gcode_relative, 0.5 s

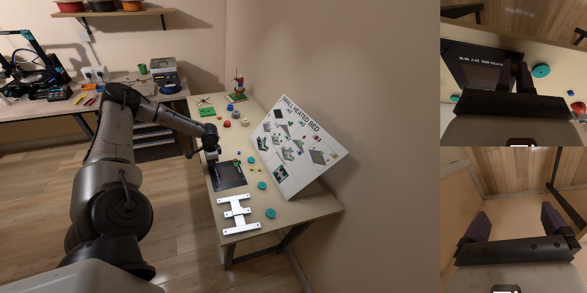R 351 -121 937, 0 0 -100, -1 100 0, 94. L 295 589 841, 0 0 -100, 4 100 0, 15. Base. Head 73 45. Camera 184 78 1463, 21 68 -70, 96 -29 0

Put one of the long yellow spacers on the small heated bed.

T2 G91 G1 X0.1 Y-0.2 Z-12.6 A0.0 B0.0 C0.0 S0.0
